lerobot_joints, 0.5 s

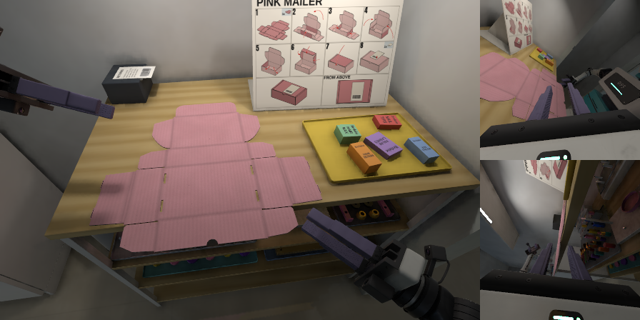R joints -49 66 -12 127 -140 -32 -98, 335 -182 2, 75 66 0, 0 0 -100, 40. L joints 94 44 -108 51 -3 97 -53, 518 191 182, -25 -94 -23, -68 0 74, 40. Torso joints 255. Head -8 48. Camera 148 -11 422, 66 -9 -74, -14 -99 0
{"right_j1.pos": -48.5, "right_j2.pos": 65.5, "right_j3.pos": -12.3, "right_j4.pos": 126.5, "right_j5.pos": -140.1, "right_j6.pos": -32.1, "right_j7.pos": -98.1, "right_grip.pos": 31, "left_j1.pos": 94.1, "left_j2.pos": 44.1, "left_j3.pos": -108.1, "left_j4.pos": 51.3, "left_j5.pos": -2.7, "left_j6.pos": 96.5, "left_j7.pos": -52.7, "left_grip.pos": 31, "t1.pos": 254.6, "pan.pos": -7.9, "tilt.pos": 48.1}

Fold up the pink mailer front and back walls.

{"right_j1.pos": -39.2, "right_j2.pos": 64.3, "right_j3.pos": -20.3, "right_j4.pos": 126.7, "right_j5.pos": -143.4, "right_j6.pos": -28.4, "right_j7.pos": -95.9, "right_grip.pos": 31, "left_j1.pos": 93.4, "left_j2.pos": 44.0, "left_j3.pos": -107.8, "left_j4.pos": 50.7, "left_j5.pos": -1.8, "left_j6.pos": 96.6, "left_j7.pos": -52.4, "left_grip.pos": 31, "t1.pos": 254.5, "pan.pos": -8.0, "tilt.pos": 48.1}
